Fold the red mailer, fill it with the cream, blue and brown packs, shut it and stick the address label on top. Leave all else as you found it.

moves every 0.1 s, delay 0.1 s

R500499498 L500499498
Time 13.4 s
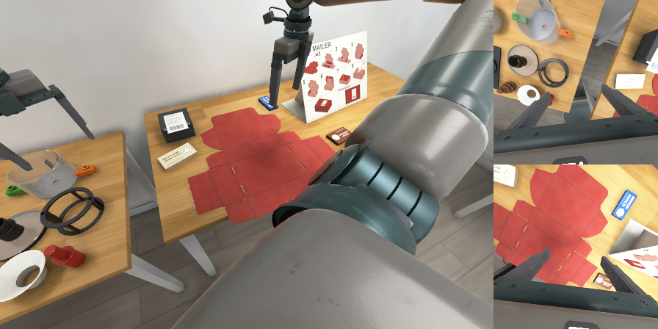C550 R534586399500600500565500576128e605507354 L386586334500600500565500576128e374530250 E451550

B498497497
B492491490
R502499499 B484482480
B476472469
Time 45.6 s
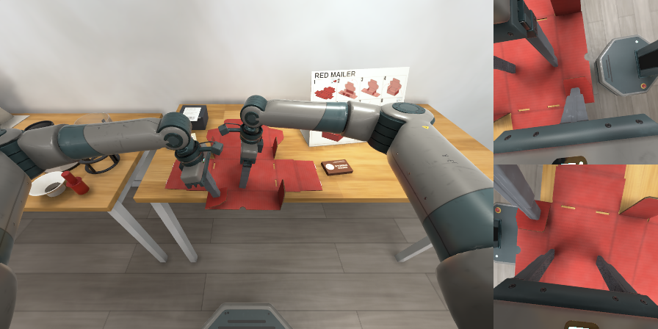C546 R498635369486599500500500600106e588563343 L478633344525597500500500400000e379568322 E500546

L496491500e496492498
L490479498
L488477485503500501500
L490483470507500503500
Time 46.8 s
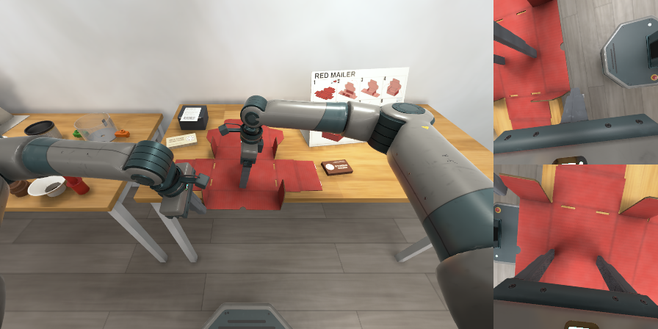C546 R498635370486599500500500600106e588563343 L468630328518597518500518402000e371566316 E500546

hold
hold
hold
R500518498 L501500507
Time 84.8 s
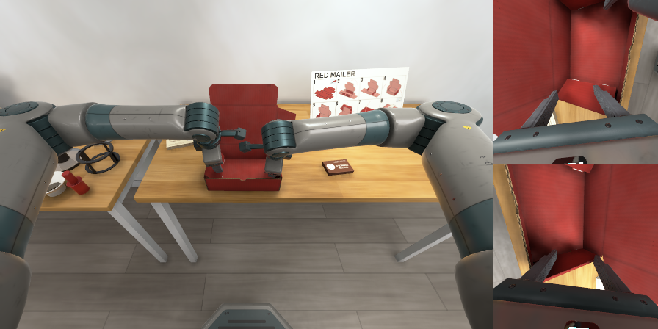C546 R526623375510583555515444581092e604559338 L474618375495587549517549415089e394558333 E500546

R505518497 L485504501500500504500
L483501501
L484500501
L487500501
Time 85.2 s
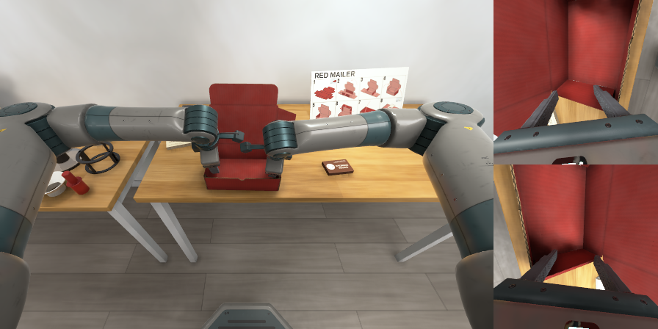C546 R526623375508583556515444581092e605559338 L472618375494587549516549415090e392558332 E500546

hold
R506519498
hold
hold
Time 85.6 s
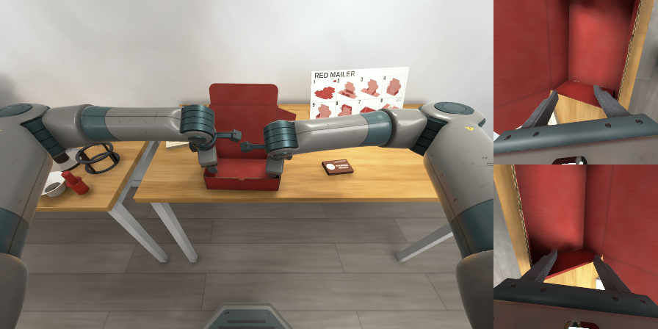C546 R526623375508583556515444581092e605560337 L471618375494587549517550415090e391558331 E500546

hold
hold
hold
hold
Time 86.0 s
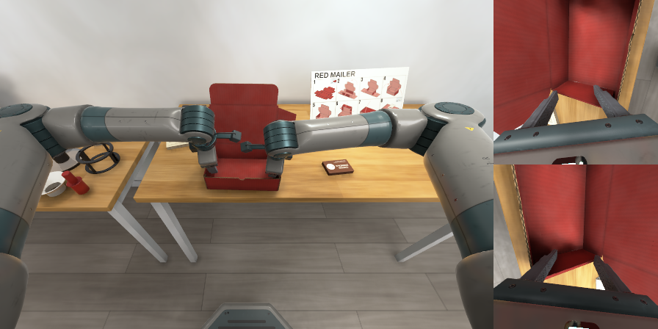C546 R526623375508583556515444581092e605560337 L471618375494587550517550415090e391558331 E500546

L493500500
hold
hold
hold
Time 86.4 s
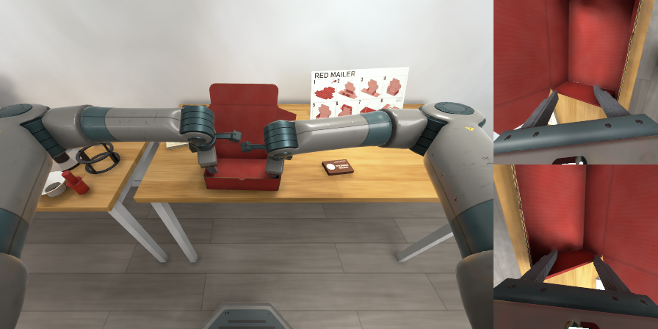C546 R526623375508583556515444581092e605560337 L471619375494587550517550415090e391558331 E500546

hold
hold
hold
hold
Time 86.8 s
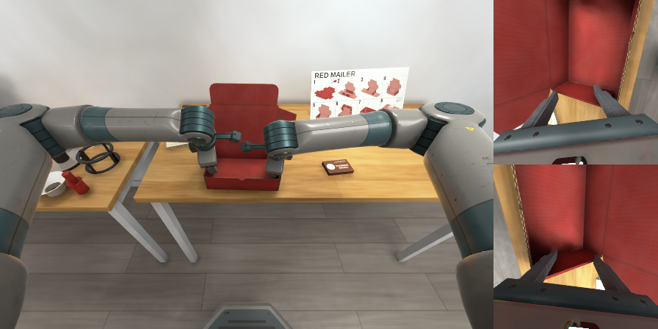C546 R526623375508583555515444581092e605560337 L470619375494587550517550415090e391558331 E500546

hold
hold
hold
hold
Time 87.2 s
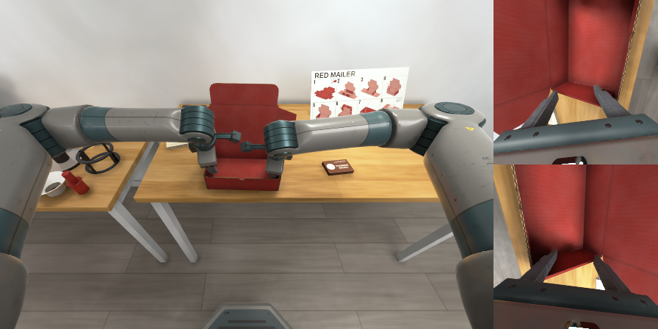C546 R526623375508583555515444581092e605560337 L470619375493587550516550415090e391558331 E500546

hold
hold
hold
hold
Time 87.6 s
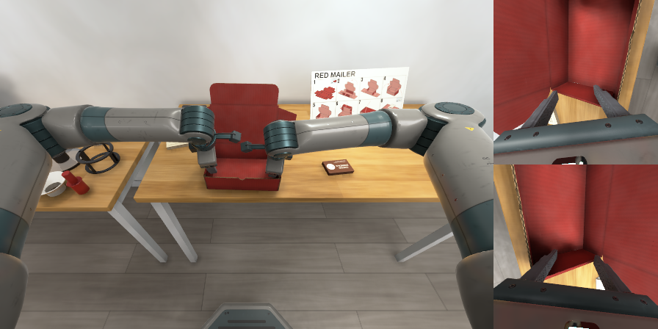C546 R526623375508583555515444581092e605560337 L470619375493587550516550415090e391558331 E500546

hold
hold
hold
hold
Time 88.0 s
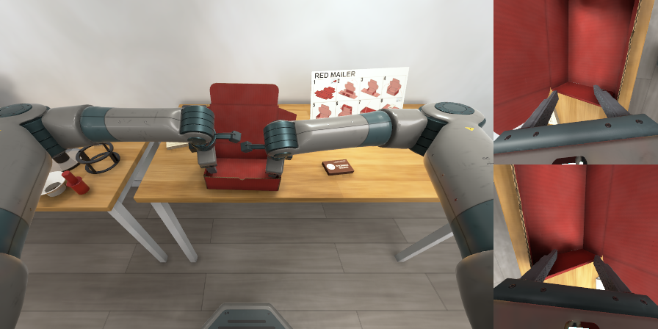C546 R526623375508583555515444581092e605560337 L470619375493587550516550415090e391558331 E500546

hold
hold
hold
hold
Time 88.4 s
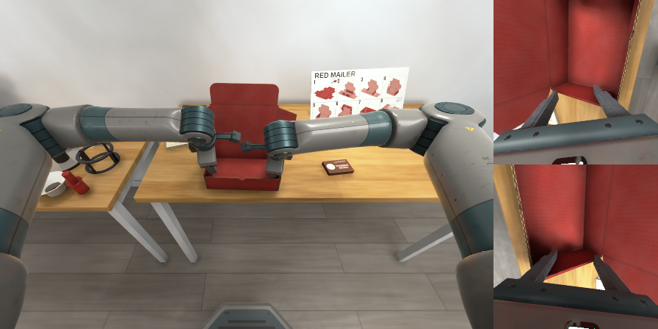C546 R527623375508583555515444581092e605560337 L470619375493587550516550415090e391558331 E500546

hold
L496505500
L496511500
L496515500
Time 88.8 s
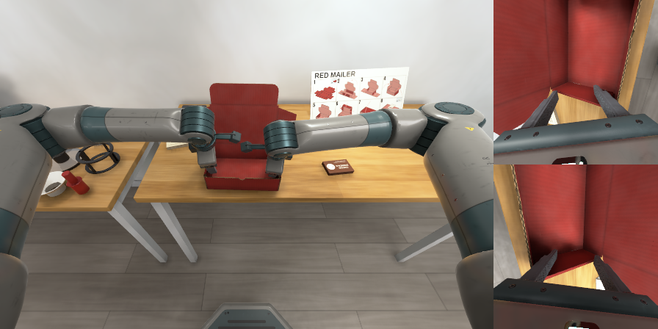C546 R526623375508583556515444581092e605560338 L470619375493586550516550415089e391559331 E500546

L497518500
L497518501
L497519501
R505518497 L498521501
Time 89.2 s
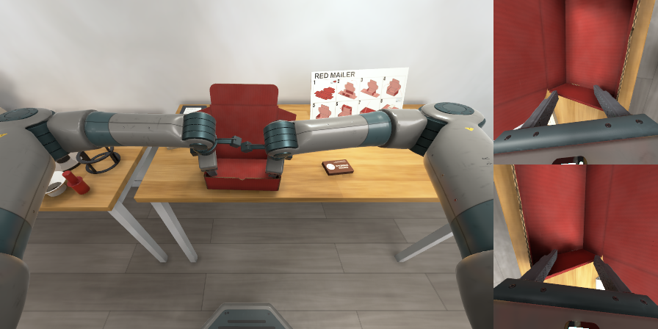C546 R527623376508583556515444581092e605560338 L470622376493585552515552416091e391561332 E500546

R504518497 L498523501e501507500
R503517498 L498522501
R502517498
L499521500
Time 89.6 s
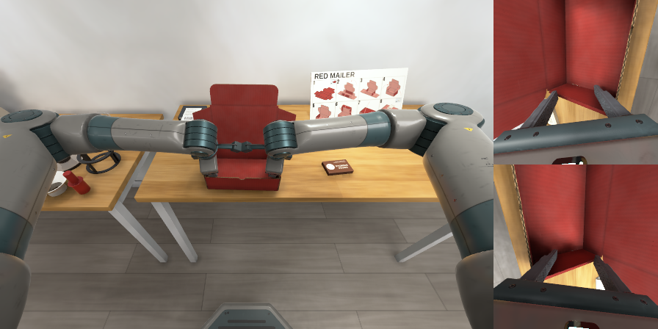C546 R526623377509583556515444581092e605560339 L470623376492583555515556418091e392562333 E500546

L499521500
hold
hold
hold
